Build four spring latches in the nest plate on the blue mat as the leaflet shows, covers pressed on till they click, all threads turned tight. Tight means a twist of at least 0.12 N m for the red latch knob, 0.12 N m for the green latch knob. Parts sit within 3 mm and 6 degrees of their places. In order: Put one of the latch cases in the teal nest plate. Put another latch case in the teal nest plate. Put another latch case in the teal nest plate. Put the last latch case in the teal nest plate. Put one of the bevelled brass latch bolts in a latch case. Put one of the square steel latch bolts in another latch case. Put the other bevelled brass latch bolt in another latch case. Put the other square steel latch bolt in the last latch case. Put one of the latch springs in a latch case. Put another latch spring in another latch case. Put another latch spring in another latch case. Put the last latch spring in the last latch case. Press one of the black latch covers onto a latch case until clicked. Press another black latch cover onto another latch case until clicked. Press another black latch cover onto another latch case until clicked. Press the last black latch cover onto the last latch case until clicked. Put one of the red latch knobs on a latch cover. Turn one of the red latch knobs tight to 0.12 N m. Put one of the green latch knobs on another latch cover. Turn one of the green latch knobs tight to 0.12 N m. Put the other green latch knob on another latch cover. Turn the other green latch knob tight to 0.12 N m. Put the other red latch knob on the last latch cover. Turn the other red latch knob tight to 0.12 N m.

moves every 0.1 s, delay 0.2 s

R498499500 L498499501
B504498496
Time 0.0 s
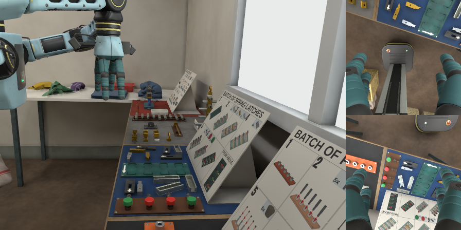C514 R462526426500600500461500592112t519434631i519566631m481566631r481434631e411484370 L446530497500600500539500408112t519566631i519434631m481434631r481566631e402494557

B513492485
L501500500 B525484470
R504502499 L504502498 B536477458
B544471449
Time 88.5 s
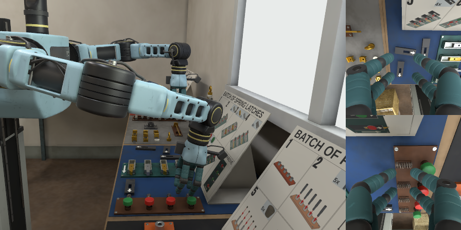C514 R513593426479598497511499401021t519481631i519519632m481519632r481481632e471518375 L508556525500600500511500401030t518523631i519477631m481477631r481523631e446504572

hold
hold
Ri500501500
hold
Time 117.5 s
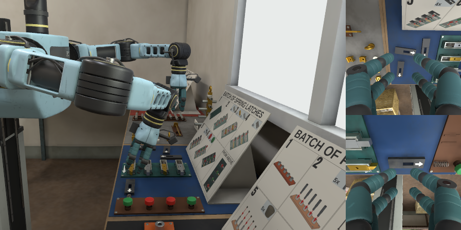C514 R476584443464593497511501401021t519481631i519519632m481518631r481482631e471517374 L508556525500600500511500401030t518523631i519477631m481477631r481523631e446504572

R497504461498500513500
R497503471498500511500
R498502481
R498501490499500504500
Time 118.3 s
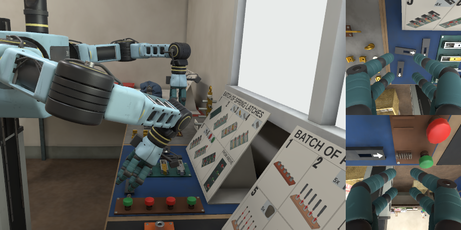C514 R474586421444583494510500401021t519481631i519519632m481518631r481482631e464518364 L508556525500600500511500401030t518523631i519477631m481477631r481523631e446504572

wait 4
R499504501
R499509501
R499515500
R500518500500499500500
R500517500
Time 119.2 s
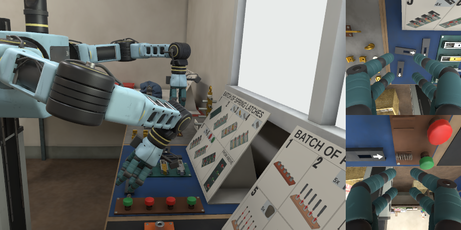C514 R474588422444582494511500401021t519481631i519519632m481518631r481482631e464519364 L508556525500600500511500401030t518523631i519477631m481477631r481523631e446504572

R499514500
R499509500
hold
hold
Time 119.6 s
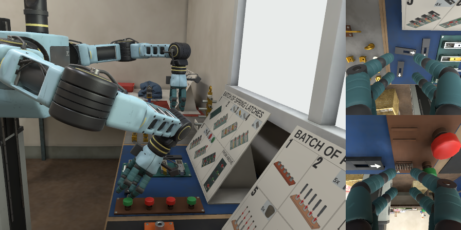C514 R474593422443582494511500401021t519481631i519519632m481518631r481482631e465521365 L508556525500600500511500401030t518523631i519477631m481477631r481523631e446504572

hold
Rt500505500i500494500m500495500r500505500
hold
Rt499500500m500495500r500505500
Rt500498500i500494500m500495500r500505500
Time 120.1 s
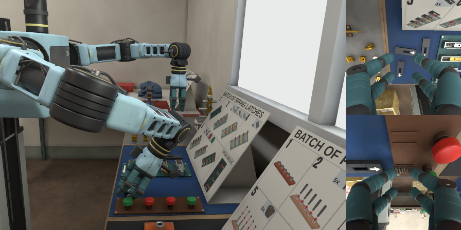C514 R474594422444583494511500401021t519481631i519518631m481518631r481482631e465522366 L508556525500600500511500401030t518523631i519477631m481477631r481523631e446504572

Ri500499500m500495500r500505500
Rm500495500r500505500
Rm500495500r500505500
Rm500495500r500505500
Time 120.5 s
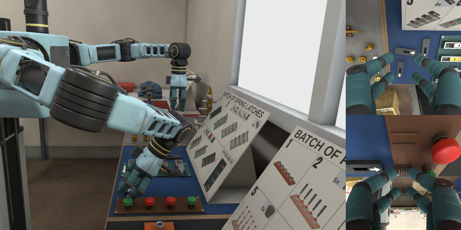C514 R474594421444583494511500401015t518483631i519514632m481512631r481488631e465521366 L508556525500600500511500401030t518523631i519477631m481477631r481523631e446504572

Rt500502500i500496499m500498499r500502499
Rt500505498i500492497m500494497r500505497
Rr500505497
R498500500
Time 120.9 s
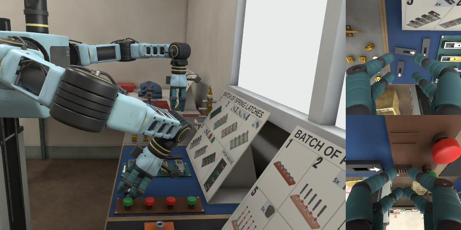C514 R474594421444583493511500401015t519482631i519514631m481507632r481493631e465521366 L508556525500600500511500401030t518523631i519477631m481477631r481523631e446504572

R498498500m500496498
R498494500
R498488501
R498480505501501498500t500502500i500495499m500497499r500503499
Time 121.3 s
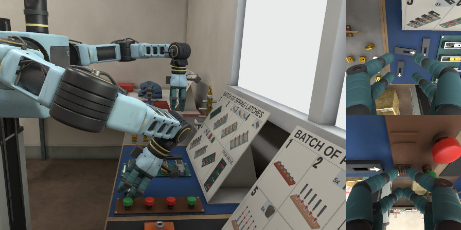C514 R474594422444583494511500401012t519484630i519512631m481506630r481493630e465521366 L508556525500600500511500401030t518523631i519477631m481477631r481523631e446504572

R497475511501501496500
R495476524503501493500
R492480537504501490500
R490484550506501488500
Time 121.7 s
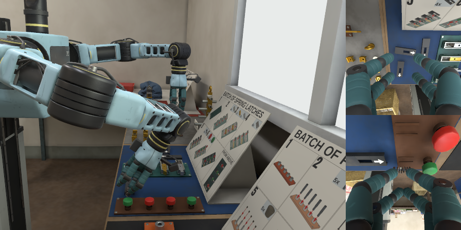C514 R474589423445584495511501401012t519484631i519512631m481506631r481493630e464519364 L508556525500600500511500401030t518523631i519477631m481477631r481523631e446504572

R488487557507501487500e515494522
R487491561507501486500
R487494562507502486500
R487500563508502486500
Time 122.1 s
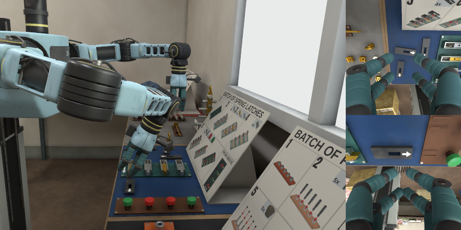C514 R472584437456590499510504401012t519483631i519512631m481506631r481493631e467518368 L508556525500600500511500401030t518523631i519477631m481477631r481523631e446504572

R487504562508502486500t500503499i500495498m500496498r500504498
R487507559508501486500t500504499
R488508554507501487500
R490510545507501489500
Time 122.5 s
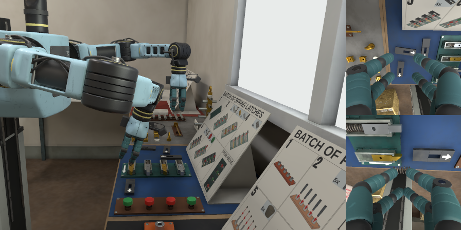C514 R469583458471596506510509401012t519483631i519512631m481506631r481493631e473517380 L508556525500600500511500401030t518523631i519477631m481477631r481523631e446504572

R492512535505501491500
R495513523
R497513512
R498510504
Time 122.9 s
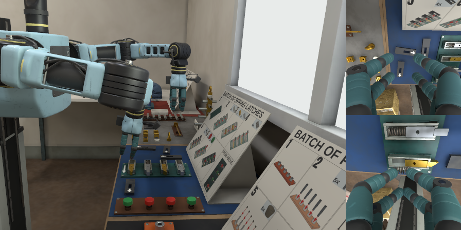C514 R466586474484598512511514402012t519484631i519512631m481506630r481493630e477519391 L508556525500600500511500401030t518523631i519477631m481477631r481523631e446504572

Rt500503499i500495498
Rt500502499i500496498m500497499r500503499
R499500499501500500500
hold
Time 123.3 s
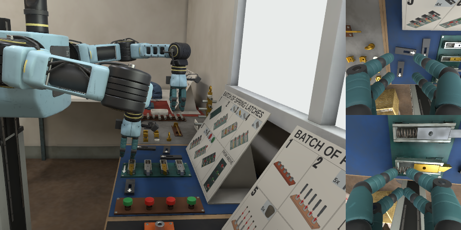C514 R465590477486598514511515402012t519484631i519512631m481506630r481493630e477521394 L508556525500600500511500401030t518523631i519477631m481477631r481523631e446504572

hold
R499502499
R499504497501501499500
R500504496e500497497
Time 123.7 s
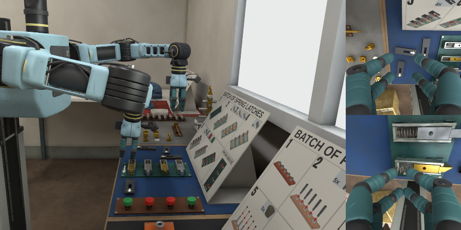C514 R465590477486598514511516402012t519483631i519512631m481506631r481493630e477521394 L508556525500600500511500401030t518523631i519477631m481477631r481523631e446504572

R500503495500500500500e500497498
R500502498496500499500e502496507
R499503500491500499500
R498505503488500499500
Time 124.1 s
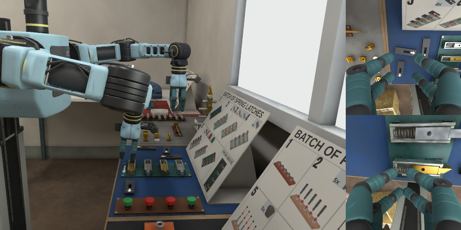C514 R465591476487598515510516402012t519483631i519512631m481506631r481493630e477521393 L508556525500600500511500401030t518523631i519477631m481477631r481523631e446504572

R498506503487500499500
R498507502490500499500
R499508500
R499508499
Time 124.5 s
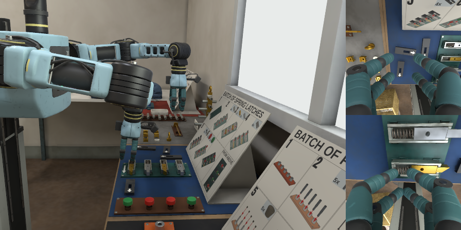C514 R465592477488599505510506401012t519485630i519513631m481506631r481493630e478519400 L507556525500600500511500401030t518523631i519477631m481477631r481523631e446504572

Rt500500501i500492497
R498508498m500496498r500504498
Rt500500501
hold
